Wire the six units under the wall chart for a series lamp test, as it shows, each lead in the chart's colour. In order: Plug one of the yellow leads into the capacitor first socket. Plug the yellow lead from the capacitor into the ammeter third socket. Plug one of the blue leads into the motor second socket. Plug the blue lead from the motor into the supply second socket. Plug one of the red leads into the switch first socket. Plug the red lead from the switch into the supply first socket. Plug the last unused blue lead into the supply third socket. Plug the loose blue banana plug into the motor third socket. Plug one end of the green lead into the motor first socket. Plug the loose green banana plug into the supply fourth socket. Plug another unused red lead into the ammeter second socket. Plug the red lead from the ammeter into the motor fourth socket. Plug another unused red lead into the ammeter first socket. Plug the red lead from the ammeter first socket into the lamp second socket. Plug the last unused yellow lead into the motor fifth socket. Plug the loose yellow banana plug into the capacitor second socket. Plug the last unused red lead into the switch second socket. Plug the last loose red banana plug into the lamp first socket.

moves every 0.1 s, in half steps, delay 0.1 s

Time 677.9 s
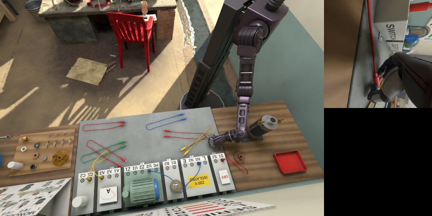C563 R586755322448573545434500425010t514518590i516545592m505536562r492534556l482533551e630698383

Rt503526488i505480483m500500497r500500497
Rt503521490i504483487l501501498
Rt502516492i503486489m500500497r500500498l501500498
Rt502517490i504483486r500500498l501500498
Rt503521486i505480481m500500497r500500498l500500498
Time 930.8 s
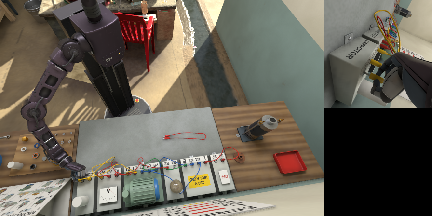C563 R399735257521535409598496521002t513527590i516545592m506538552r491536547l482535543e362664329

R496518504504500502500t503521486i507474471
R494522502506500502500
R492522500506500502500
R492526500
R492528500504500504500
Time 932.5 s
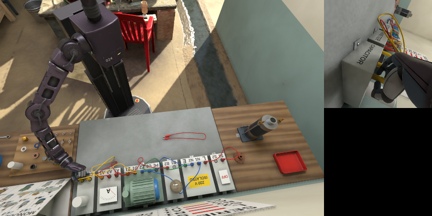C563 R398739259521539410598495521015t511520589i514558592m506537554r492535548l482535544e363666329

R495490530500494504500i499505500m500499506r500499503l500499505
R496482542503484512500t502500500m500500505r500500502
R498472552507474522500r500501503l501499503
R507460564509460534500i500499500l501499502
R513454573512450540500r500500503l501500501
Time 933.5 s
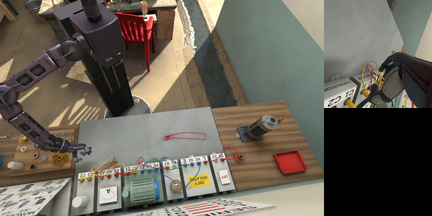C563 R404725290542567439561529574021t513516590i514562592m506536562r492534555l482533550e347636332

R535476567512454538500
R539476568512450540500
R539480564512448544500
R539486560512446546500
R534492549512446548500
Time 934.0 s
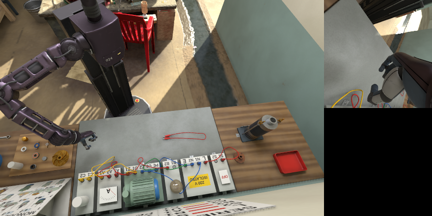C563 R413720308537586464512534593021t513516590i514562592m506536562r492534555l482533550e350637330

R526496535512450544500
R519500521512458536500
R513502513509470526500e543526474
R508502508505484514500
hold
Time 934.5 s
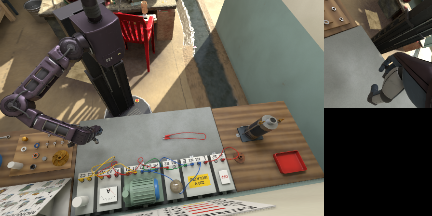C563 R416720313520596481473525593021t513516590i514562592m506536562r492534555l482533550e361646323

R502500504500498502500
hold
hold
hold
B503504500
B508511500
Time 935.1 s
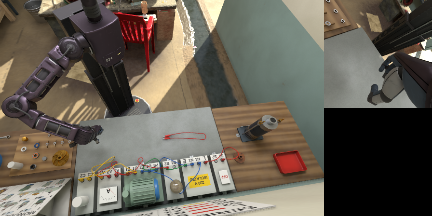C563 R416721314520596481472524593021t513516590i514562592m506536562r492534555l482533550e362646322

R504498502500500500500 B513520500
B518528501
B523534501
B527540500
B531546500
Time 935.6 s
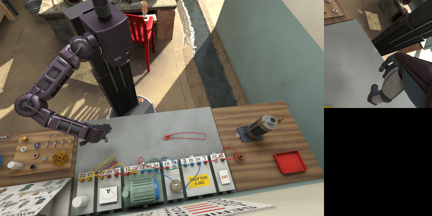C563 R433720316520596481472524593021t513516590i514562592m506536562r492534555l482533550e381646325

B534550501
B536554501
B537556501
B539557501
B539557501
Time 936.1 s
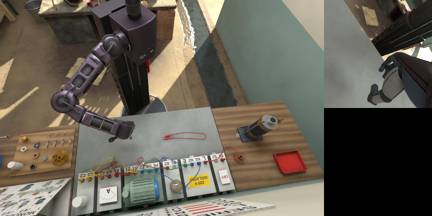C563 R467720321520596481472524593021t513516590i514562592m506536562r492534555l482533550e416646330

B537556501
B536554501
B534550500
B530545500
R498500500 B526539501
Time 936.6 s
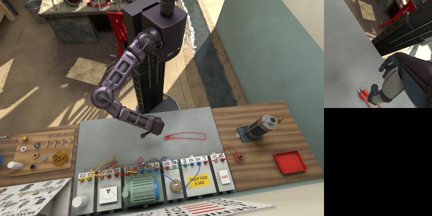C563 R503720327520596481471524593021t513516590i514562592m506536562r492534555l482533550e450646335

B522533501
B518526500
B513519500
B507510500
hold
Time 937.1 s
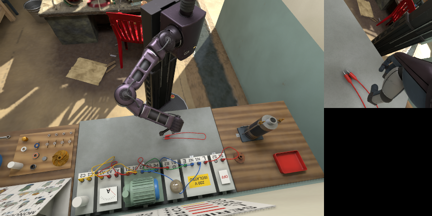C563 R521720329520596481471524593021t513516590i514562592m506536562r492534555l482533550e465646338

hold
hold
hold
hold
hold
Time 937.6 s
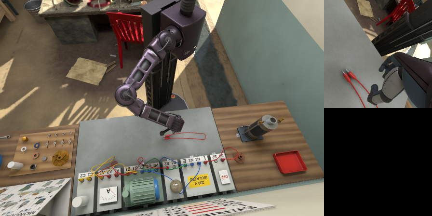C563 R520720329520596481471524593021t513516590i514562592m506536562r492534555l482533550e465646338

hold
hold
R500514502
R502530500500502500500
R502558500500504500500
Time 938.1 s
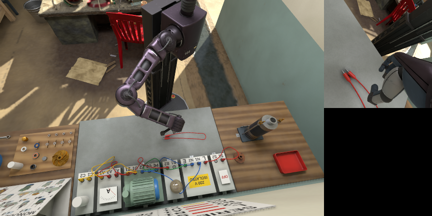C563 R520722329520596481471524593021t513516590i514562592m506536562r492534555l482533550e466647337

R502580498500504500500
R500592498500504500500
R500590500500504500500
R500570500
R500544500498502498500
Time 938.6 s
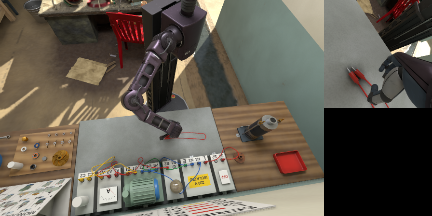C563 R520743328519596481475523594021t513516590i514562592m506536562r492534555l482533550e473658337

R500520502
hold
hold
hold
R490504498t501505501i501494500
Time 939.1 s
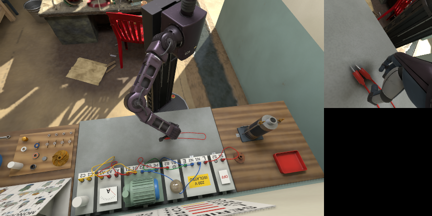C563 R520747328520596480476524594021t513516590i514562592m506536562r492534555l482533550e473659337

R478510497500498502500t501512501i501488500
R468516495
R466518494i501495500
R468520493t500498499i500497499
R472520497500498500500t501505496i502490494m500500498r500500498l500500498
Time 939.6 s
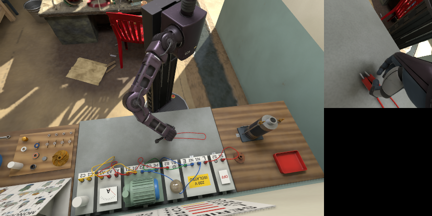C563 R513752327519596481475524594004t514527591i515552592m506536562r492534555l482533550e471659339

R484518499t500498500i500499500m499500500r500499500l501500500
R494516500t500501500r500500501
R502514502t500502500i500500501m500500501r500500501
R502512502t500501500i499502501m500500501
Rt500500501
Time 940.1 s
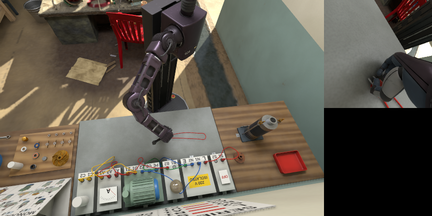C563 R510755326520596481474524594000t514530589i516548591m505536562r492534556l483533550e472661339

Rt500498502
R502502500t500498502
Rt500499501i500502501
hold
hold
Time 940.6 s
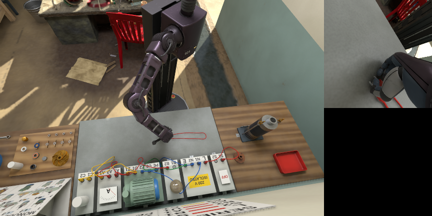C563 R510756326520596481474524594003t514528591i515549591m505536563r492534555l483533550e472662339

Rt500506499i500497501
R502502498t500506500
Ri500496501
R504502496t500504500i500496501
Rt500498500i500496500
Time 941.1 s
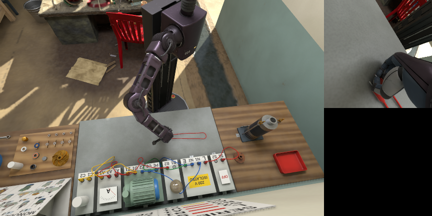C563 R511756326520596481474524594000t515533591i516546591m505536562r492534555l483533550e472662339

R502500500500502500500t501503497i501497498
R505500514500508504500m500500499r500500499l500500499
R505500530502516508500t501506497i501497498m500500498r500500498l500500498
R508500548505524512500
R509498558507530514500t500506498m500500498
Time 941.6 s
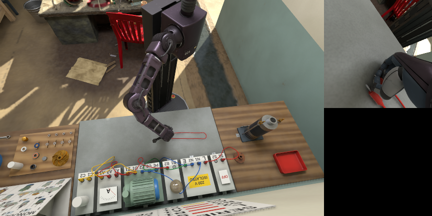C563 R511756331513597481483521596000t515533590i516545591m505536561r492534554l482533549e472662339

R509498562507532514500i500495498r500501499
R509500562507532514500t501506497i501494497m500500498r500501499l500501499
R509500562507532516500t501507497i501493496r500501498
R509500562507532516500t501508496m500500498r500500498l500500498
R509500560507532514500i501492495m500500498r500500498l500500498
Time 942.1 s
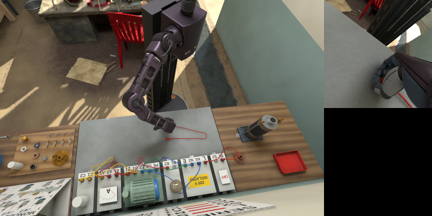C563 R512756347495599485509515598000t515534590i516545592m505536558r492535552l482534547e471663340

R509500560507532514500t502509495m500500498r500500498
R508500552507528512500i502491494m500500498l500501498
R506500542506522510500t502510495i502490494m500500498r500501498
R503500524504512506500t501511494i502490493m500501498
Ri502489493l500500499
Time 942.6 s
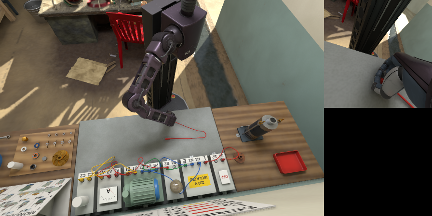C563 R514756358483598493529512595000t515534590i516545592m505537555r492535549l482534545e470665341

R502500502t502512493i503489492m500501498r499501499
Rt502513493i503488492r499501498l500501499
Rt502513492i503488491
Rt502513493i503488492l500501499
Rt501510495i502491494
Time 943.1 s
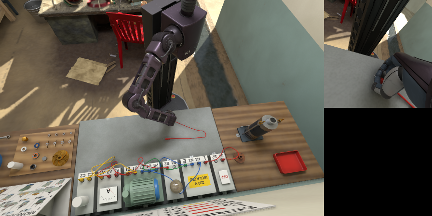C563 R514756359483598493529512595000t515534590i516545592m505538553r491536547l482535543e470665341

Rt501503498i501497498
Rt500499500i500501500r500500501l500499501
Rt500496500i499503500
Rt500494500i499505500
Rt499482500i498517500m500499504r500498502l500500501
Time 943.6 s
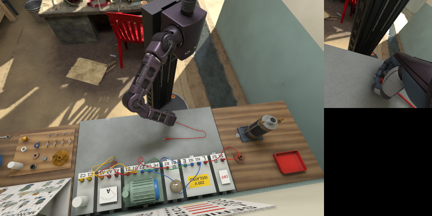C563 R514756359483598493528512595000t515531590i515547592m505538553r491536548l481534544e470665341

Rm500499506r500499503
Rt499489500m500499506r501497504l501498503
Rm500500505l501499503
Rr500499503
Rm500500502r500500502l500500501
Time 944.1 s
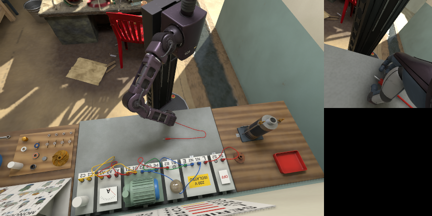C563 R514756359483598493528512595021t514516591i514563591m505536561r492533553l482533547e470665341

R500498502l500500501
R500494502m500500501r500500501l500500501
R502488502r500500501l500500501
R504482500500502502500l500500501
R514478495504502506500r500501501
R526476493511502512500l501500502e527500485
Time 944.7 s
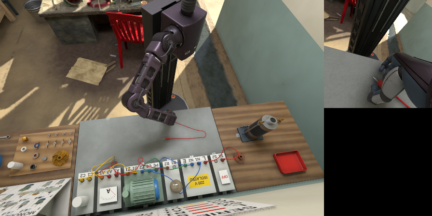C563 R514753359482598493529512595021t514516591i514563591m505536562r492533555l482533549e470663341

R542478488517502519500
R551482484523502523500
R549488486521500521500
R538490490515500517500
R520494497506500510500
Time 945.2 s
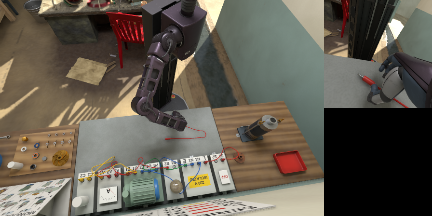C563 R523749356468594508529502596021t514516591i514563591m505536562r492534555l482533550e482668338

hold
hold
hold
hold
R492508502500506500500t500505500i500495500
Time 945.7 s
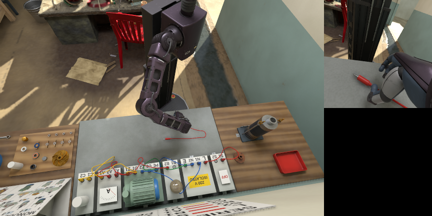C563 R525748355464593511529500596021t514516591i514563591m505536562r492534555l482533550e486669337

R480518505500510500500
R474526505500512498500i500495500
R476530505500510498500i501495500
R484528505500508500500i501495500
R492520504500504500500t500498500i501495500
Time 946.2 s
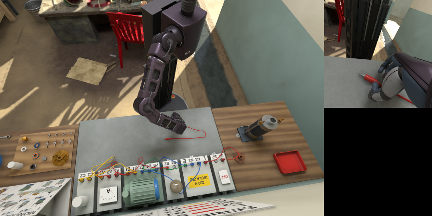C563 R521753356465593513536500593013t514521591i514557592m505536562r492534555l482533550e483670339

R498514504t500496500i500495500
R500508502i500495500
Ri500495500
Ri501495500
Ri501495500
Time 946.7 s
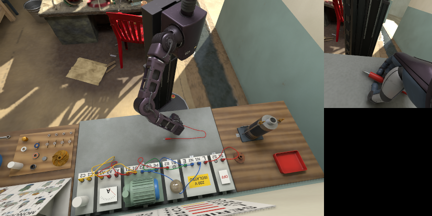C563 R520757357466593514538500593012t514518590i515549592m505536562r492534555l482533550e483672340

Ri501495500
Rt500501500i500499499
Rt501508498i501494496m500500499r500500499l500500499
Rt502518494i503486490m500500497r500500497l500500498
Rt503526488i505480483
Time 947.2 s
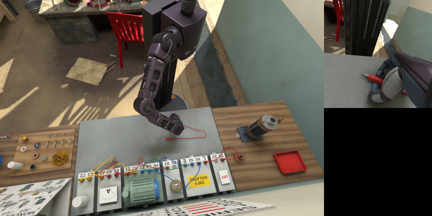C563 R520757356466593514538500593008t514520590i516544591m505536562r492534555l482533550e483672340

Rt503525486i505480481m500500497l500500498
Rt503525485i506477478m500500497r500500498l500500498
Ri506476478r500500498
Ri506476477m500500497r500500498l501500498
Rr500500498
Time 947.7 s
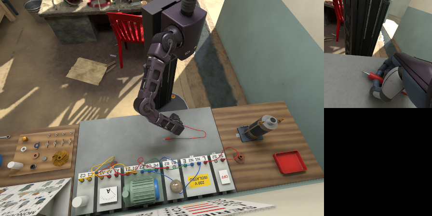C563 R520756356466593514538500593001t515527590i516544592m505537557r492534551l482533547e483671340

hold
Rt503523484m500500498r500500498l500500498
R500500502
R500496502
R500486502500500498500m500501498r500501499l500501499
R502472500
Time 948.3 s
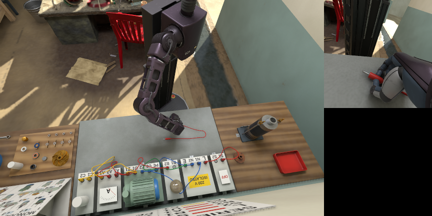C563 R519756356466593514538500593001t515527590i516545592m505537554r492534549l482533544e482671339

R506458498495504488500
R510444492491508476500i507475475r499501499l500501499
R519436479486512463500
R532438465482516453500
R546444450478518449500
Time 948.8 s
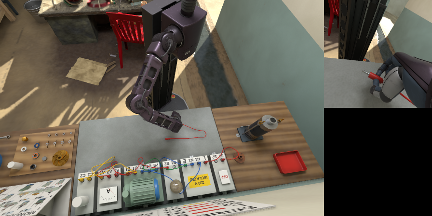C563 R523743353486599508543498590002t515527590i516545592m505538553r491535547l482535543e470659339

R559450439476518451500
R567456433474518455500
R573464429476518459500
R573470427476518463500e508496494
R575474425474518465500e516508493
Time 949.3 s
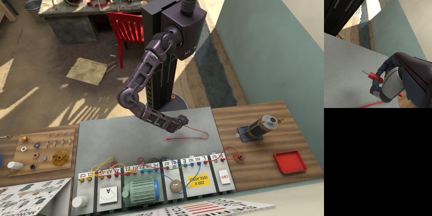C563 R541732335526596486556496583002t515527590i516545592m505538553r491535547l482535543e466655339

R577476425475518469500e522518493
R577480427475518471500
R579484424475520473500
R579488424473522475500
R579492424471524475500t502522485i507475474r500501499
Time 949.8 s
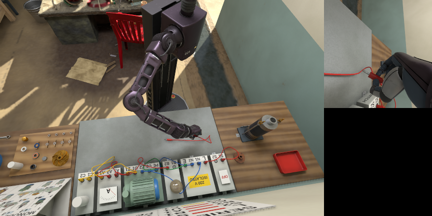C563 R561726314545580460569497573002t515527590i516545592m505538553r491535547l482535543e474661337

R579494424471526475500
R577500427469530477500
R577506427465536480500
R569514433465540482500
R559520441465540484500
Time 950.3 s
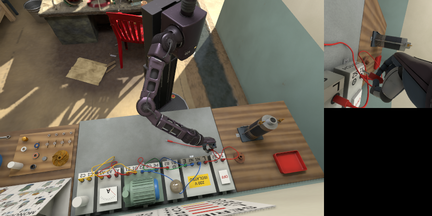C563 R581725293544555429585499552002t515527590i516545592m505538553r491536547l482535543e491671337

R544520456469536487500
R527516475478528493500
R512510489488516497500
R504506498494506500500
R500502502498502500500
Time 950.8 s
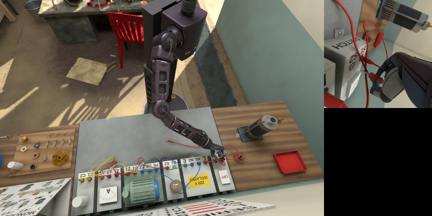C563 R588728284529536412595500531002t515527590i516545592m505538553r491536547l482535543e502675338

hold
hold
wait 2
Ri507475473
R496500504
R488502507
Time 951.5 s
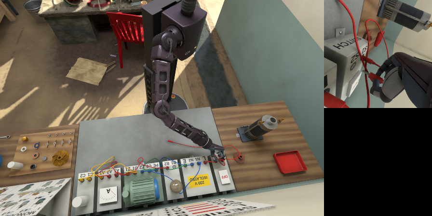C563 R588728284529536411595500531002t514527590i516545592m505538553r491536547l482535543e502675338

R482506509
R484514509
R492520504498500502500
R504520502
R514514499
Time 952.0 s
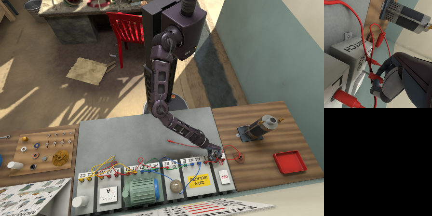C563 R585732285528536411595501531002t514527590i516545592m505538553r491536547l482535543e501677339

R522508499t502522486i507475472
R520502499
R514498499
R502496502
R494496504
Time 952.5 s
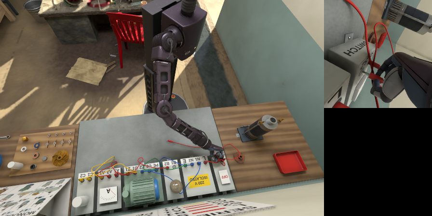C563 R589734284528536411595501531002t513527590i516545592m505538553r491536547l482535543e505679340

R490498504
R494502502
R500504502
R504506502
R502504502
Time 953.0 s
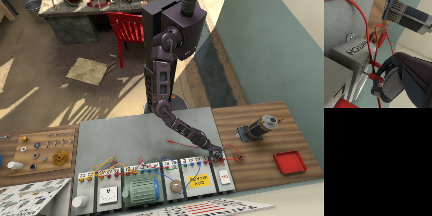C563 R588734284528536411595501531002t513527590i516545592m505538553r491536547l482535543e504679340

Rt506525481i507473474
hold
hold
R500500502
R500496504502500498500
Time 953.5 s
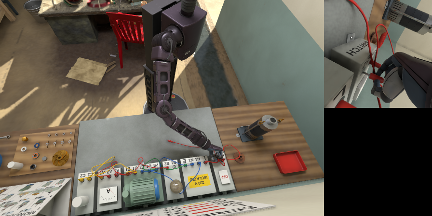C563 R588734284528536411595501531001t513528590i516545592m505538553r491536547l482535543e505679341

R500494504502502494500
R500494504502504490500
R498496506503504488500
R498498506503504488500
R500502504
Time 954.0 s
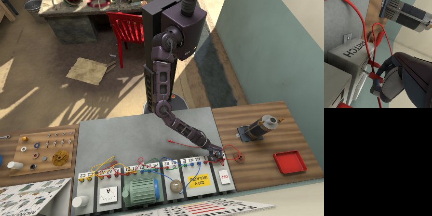C563 R588733285529536411596493528001t515528590i516545592m505538553r491536547l482535543e504680341

R502504502
R502506500
R502508502
hold
hold
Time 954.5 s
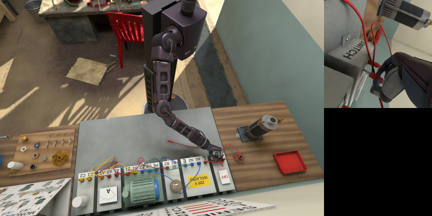C563 R588734284529535411596491527001t514528590i516546592m505538553r491536547l482535543e505680342

R502504502
R502500502
R500496502498500502500
R500494502496498504500
R500494502492496510500
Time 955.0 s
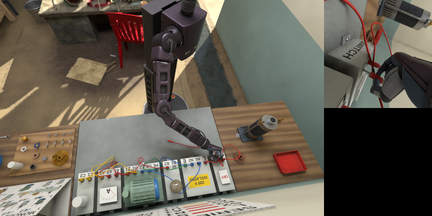C563 R588734284529536411596492528001t515528590i516545592m505538553r491536547l482535543e504680341

R500496502489494515500
R500498502489494513500
R500500502490496510500
R500502502
R500506502
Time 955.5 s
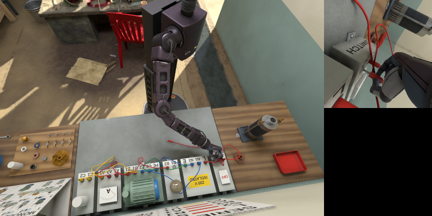C563 R588733284529531409595504532001t515528590i516545592m505538553r491536547l482535543e504680341

R500506502
R502506502
R502506502
hold
hold
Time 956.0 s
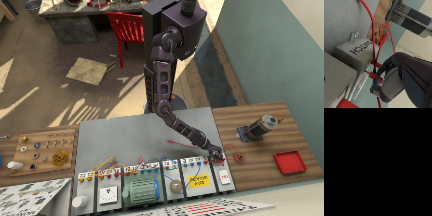C563 R588735284529531409595504532001t515528590i516545592m505538553r491536547l482535543e505680341

R498504504
R498508506
R496514506502500502500
R496520504504500502500
R494524502506500502500
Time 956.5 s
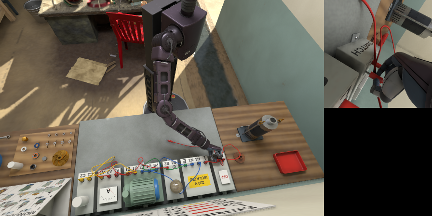C563 R587736284529532410595504532001t515528590i515546592m505538553r491536547l482535543e506681342

R492526502506500502500
R490530502506500504500
R490532500
R492528500504500504500
hold
